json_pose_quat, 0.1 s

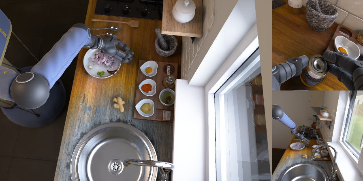R 862 42 983, 76 18 -63, 38 -90 21, 34, tips 0 -30 176, 15 21 176, -15 33 178. Base. Camera 944 -640 2214, -1 35 -94, 100 9 2
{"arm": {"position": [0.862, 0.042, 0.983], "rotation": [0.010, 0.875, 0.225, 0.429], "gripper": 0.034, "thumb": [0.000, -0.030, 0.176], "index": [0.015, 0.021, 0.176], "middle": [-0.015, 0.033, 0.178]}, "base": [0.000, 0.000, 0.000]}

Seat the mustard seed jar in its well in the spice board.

{"arm": {"position": [0.862, 0.041, 0.985], "gripper": 0.019, "thumb": [0.000, -0.020, 0.173], "index": [0.015, 0.020, 0.176], "middle": [-0.015, 0.020, 0.175]}}
